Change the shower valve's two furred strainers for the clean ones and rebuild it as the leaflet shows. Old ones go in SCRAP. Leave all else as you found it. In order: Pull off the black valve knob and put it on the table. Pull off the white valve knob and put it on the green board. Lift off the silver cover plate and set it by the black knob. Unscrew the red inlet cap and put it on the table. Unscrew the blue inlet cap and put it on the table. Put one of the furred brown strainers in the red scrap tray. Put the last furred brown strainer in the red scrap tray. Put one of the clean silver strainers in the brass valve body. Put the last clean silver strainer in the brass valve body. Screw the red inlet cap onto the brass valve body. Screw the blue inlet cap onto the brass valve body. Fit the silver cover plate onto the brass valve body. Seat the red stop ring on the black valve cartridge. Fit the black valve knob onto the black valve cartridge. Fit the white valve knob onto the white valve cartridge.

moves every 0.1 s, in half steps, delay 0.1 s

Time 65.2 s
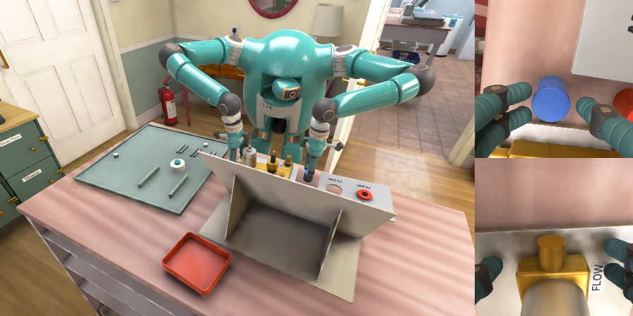C537 R504647435516599496535498594085t500448646i512549648m488551647e442568486 L564644421500600500473501404036t500527645i512474646m488474647e635569438

R481432522499520504500t500512500i500491499m500488500 L502442500
R477436537505538509500i500491499m500488500 L511446495500500500500
R471434551509554511500t500509500i500490499m500488500e485442534 L533456480
R468432560511566511500t500506500i500488500m500488500e485440540 L555464467
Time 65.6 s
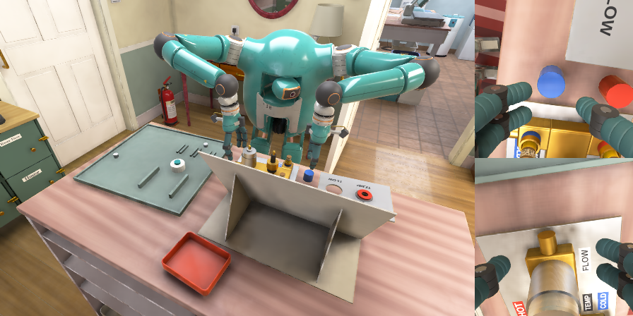C537 R499632440512599493549500587068t500456646i512541647m488542647e437559492 L565631421500600500473500404036t500527645i512474646m488474647e637564440

R468438558511566511500t500506500i500488500m500488500e487450539 L564470462
R473446551511556510500t500511500i500488500m500488500e490462533 L561474464e537482523
R479462536509540505500t500512500i500488500m500488500e493478523 L546484472
R487474522506528503500t500512500i500494500m500495500e498484514 L529488482
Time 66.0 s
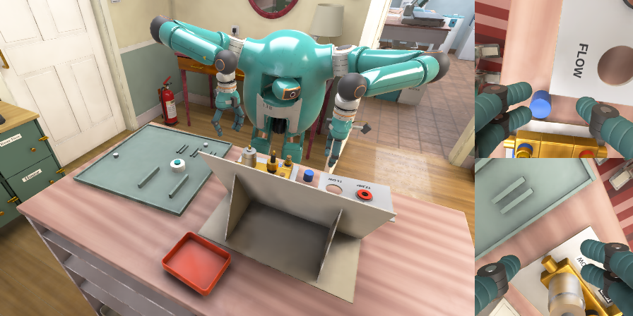C537 R493619452502600497583500556047t500464646i512529647m488529647e434548501 L577624413500600500473500404036t500527645i512474646m488474647e645560444

R492492511504514503500i500494500m500495500 L515498492
R497500504t500506500m500497500
Rt500503499i500497499
Rt500511497i500491498m500492498
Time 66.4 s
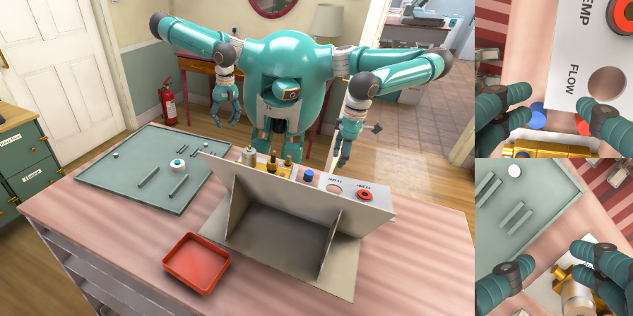C537 R491615455500600499589500545028t500476646i512521647m488522647e434546503 L581622411500600500473500404036t500527645i512474646m488474647e648559446

Rt500504499i500497499m500498499
Rt500508497i500494498m500494498
R500504498t500496501i500504501m500503501
hold
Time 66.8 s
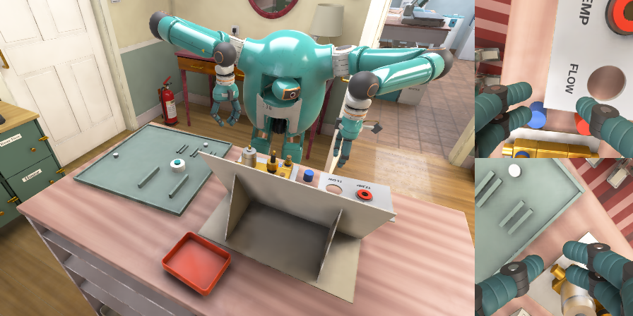C537 R491615455500600500589500545016t500483644i512515645m488517645e434546503 L581622411500600500473500404036t500527645i512474646m488474647e647559446

Rt500495502
hold
hold
B500500503
B500499512
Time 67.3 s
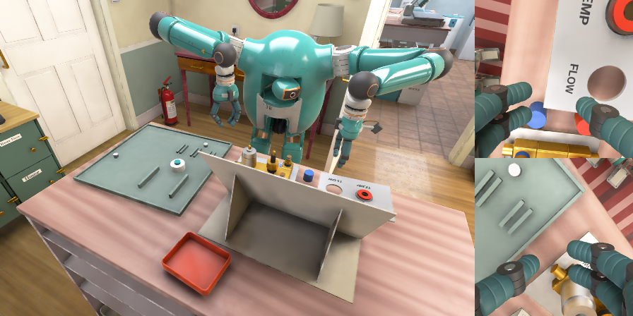C537 R491616455500600500589500545023t500479645i512519647m488520646e434546503 L581622411500600500473500404036t500527645i512474646m488474647e647559446

L500500502 B501499526
B501498539
B501497551
B501497560
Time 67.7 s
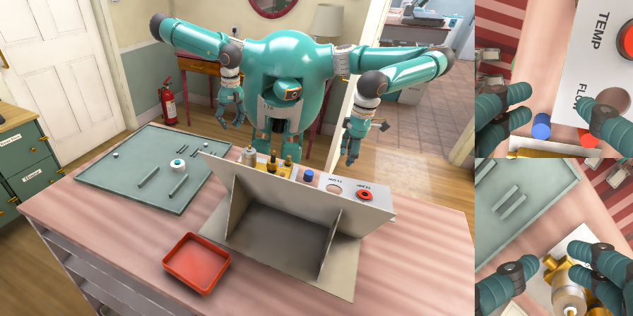C537 R499616450500600500585500553023t500479645i512519647m488520646e438546489 L593622414500600500482500402036t500527645i512474646m488474647e657559457

B502497567
B502497572
L500502498 B502496574
B502496573
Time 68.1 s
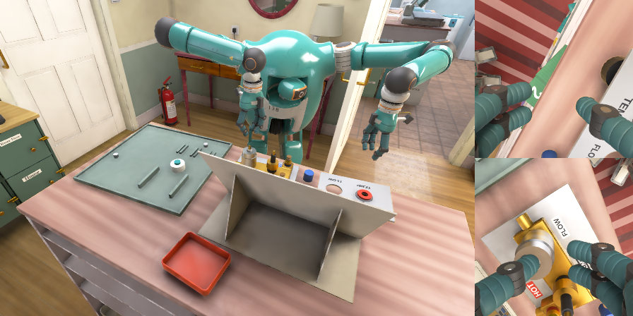C537 R515616441500600500574500567023t500479645i512519647m488520646e448546471 L614622422500600500500500400036t500527645i512474646m488474647e669559474

B502497570
B502497564
B501497555
B501498546
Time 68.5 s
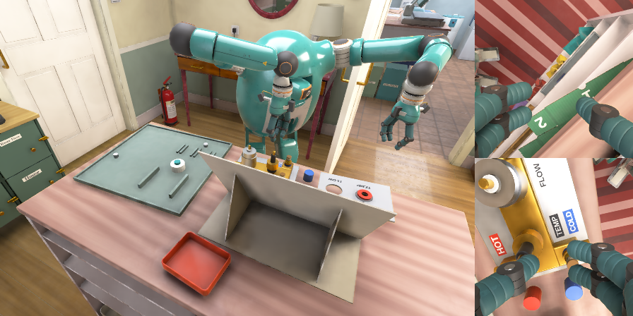C537 R537616434500600500558500582023t500479645i512519647m488520646e464546449 L637622437500600500521500402036t500527645i512474646m488474647e679559499

B501499534
B500499521
hold
hold
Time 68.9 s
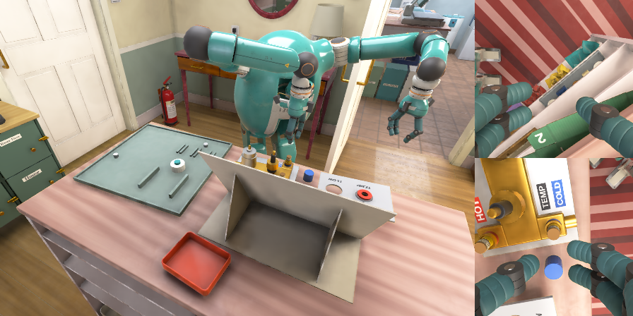C537 R548616432500600500549500587023t500479645i512519647m488520646e474546440 L648622447500600500531500405036t500527645i512474646m488474647e683559513

hold
hold
hold
hold
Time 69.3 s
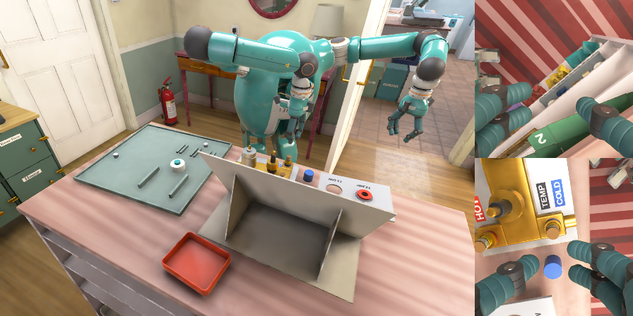C537 R548616432500600500549500587023t500479645i512519647m488520646e474546440 L648622447500600500531500405036t500527645i512474646m488474647e683559513

R500502500
R498518500
R498538500
R496552497
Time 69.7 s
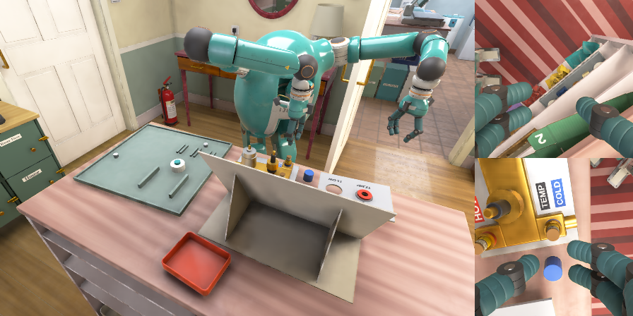C537 R548618432500600500549500587023t500479645i512519647m488520646e474547439 L648622447500600500531500405036t500527645i512474646m488474647e683559513

R496558497
R496556499
R498550500
R498540500e505512495
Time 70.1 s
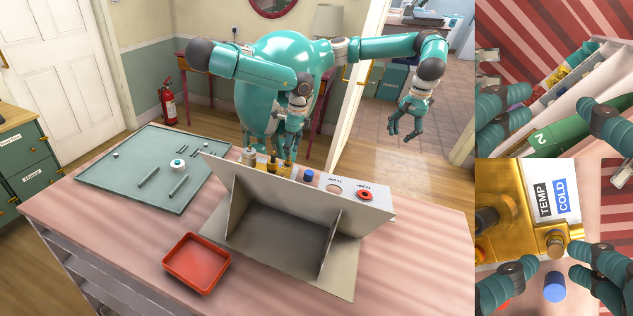C537 R547632432500600500549500587023t500479645i512519647m488520646e475554437 L648622447500600500531500405036t500527645i512474646m488474647e683559513

R500526500
R500512500
hold
hold
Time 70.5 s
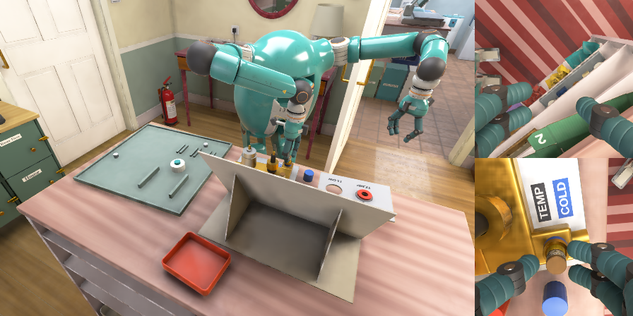C537 R547635432500600500549500587023t500479645i512519647m488520646e476555436 L648622447500600500532500405036t500527645i512474646m488474647e683559513

Rt500504500i500496500m500496500
Ri500495500m500495500
Rt500505500i500495500
Rt500505500i500495500m500495500
Rt500504500i500495500m500495500
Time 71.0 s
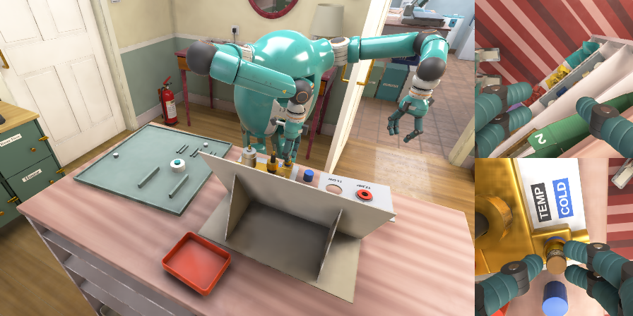C537 R547635432500600500549500587016t500483645i512515647m488516647e476555436 L648622447500600500531500405036t500527645i512474646m488474647e683559513

Rt500505500i500495500m500495500
Rt500499500i500495500m500499500
Rt500502499i500498499m500498499
Rt500506497i500496498m500495498
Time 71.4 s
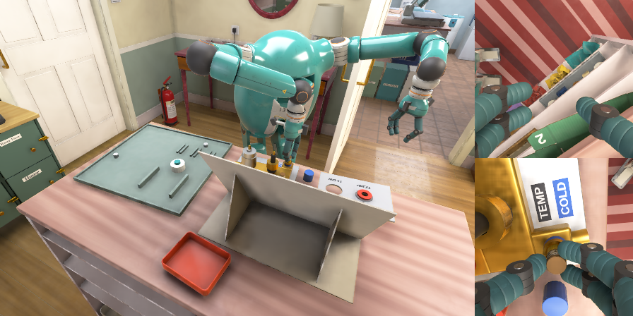C537 R547635432500600500549500587009t500486646i512511647m488513647e476555436 L648622447500600500531500405036t500527645i512474646m488474647e683559513

Rt500512496i500494497m500492497
Rt500509497i500495498m500494498
Rm500493497
hold
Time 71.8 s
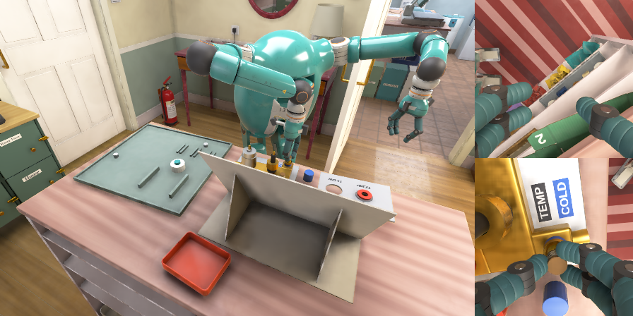C537 R547635432500600500549500587007t500488645i512510646m488512647e476555436 L648622447500600500531500405036t500527645i512474646m488474647e683559513

hold
hold
hold
R500498500
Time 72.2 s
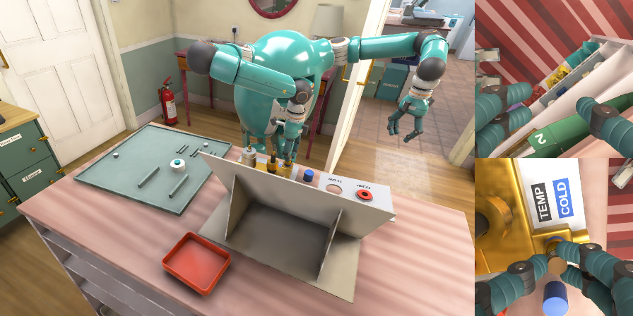C537 R547635432500600500549500587007t500488645i512510646m488512646e476555436 L648622447500600500531500405036t500527645i512474646m488474647e683559513

hold
hold
hold
R500484500
R500464500
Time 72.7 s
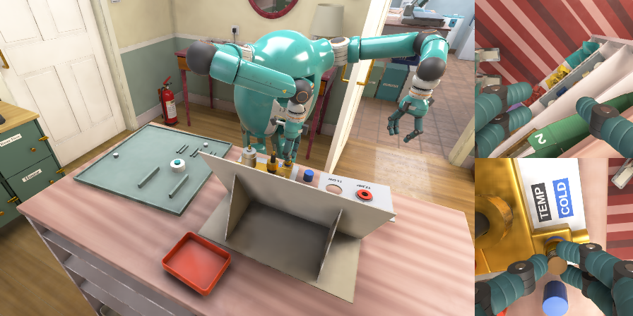C537 R547635432500600500549500587007t500487645i512510646m488512646e475554436 L648622447500600500531500405036t500527645i512474646m488474647e683559513

R500448500
R498438500
R492432499
R478436497498502498500
